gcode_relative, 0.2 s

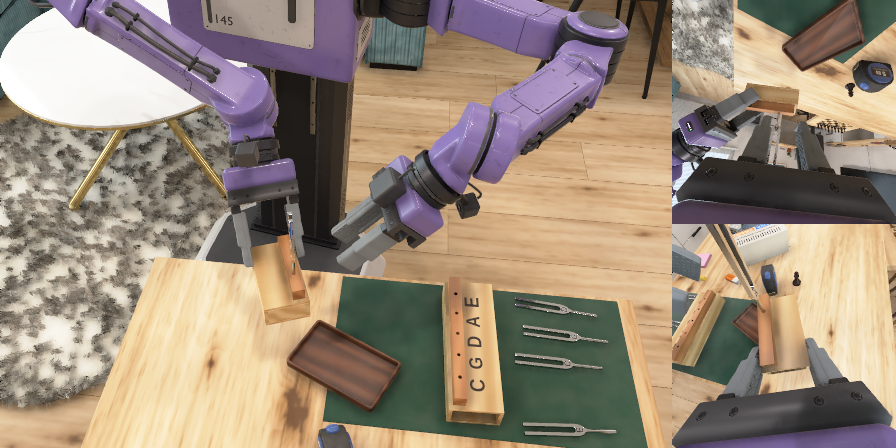R 520 194 129, 61 36 -70, 50 -86 0, 59. L 541 305 201, 29 -65 -70, 91 41 0, 36. Camera 1083 438 830, -66 -18 -73, -27 96 0

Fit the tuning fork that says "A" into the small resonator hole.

T1 G91 G1 X6.9 Y9.6 Z-3.3 A0.0 B0.1 C5.2 S49.2
T2 G91 G1 X-0.4 Y31.6 Z7.9
